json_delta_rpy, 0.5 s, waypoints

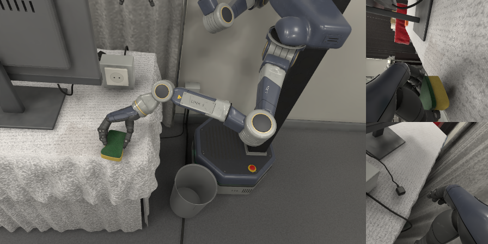R 590 -46 1085, 0 0 -100, 100 0 0, 96, tips 15 -12 123, 21 106 124, 4 106 125, -13 107 122, -28 104 102. L 624 460 875, 21 59 -78, -97 24 -9, 44, tips 16 -13 125, 21 -73 125, 4 -71 126, -13 -67 122, -28 -67 109. Camera 479 971 1617, -8 -63 -77, -100 2 10

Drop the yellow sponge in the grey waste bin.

{"right": {"position": {"x": 0.2, "y": -1.1, "z": 0.0}, "rotation": {"roll": 0.0, "pitch": -0.1, "yaw": 0.0}}, "left": {"position": {"x": -8.5, "y": -0.5, "z": 14.7}, "rotation": {"roll": 0.3, "pitch": 0.4, "yaw": 0.5}, "grip": 0.30, "thumb": {"thumb_x": -0.7, "thumb_y": -6.2, "thumb_z": -0.4}, "index": {"index_x": -0.1, "index_y": 3.4, "index_z": -0.5}, "middle": {"middle_x": 0.2, "middle_y": 2.1, "middle_z": -0.5}, "ring": {"ring_x": 0.4, "ring_y": 1.5, "ring_z": -1.1}, "little": {"little_x": 0.1, "little_y": -0.5, "little_z": 0.0}}}
